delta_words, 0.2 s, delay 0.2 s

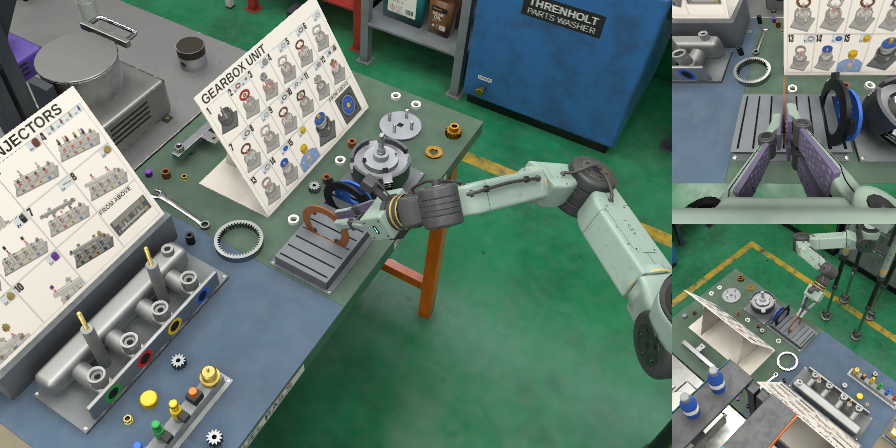R 5 1032 874, -65 64 41, 54 0 84, 2. Base. Camera 1143, -1 77 64, 100 1 0

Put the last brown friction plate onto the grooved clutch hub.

R up 75 tipaway 0 close 2 B500500500
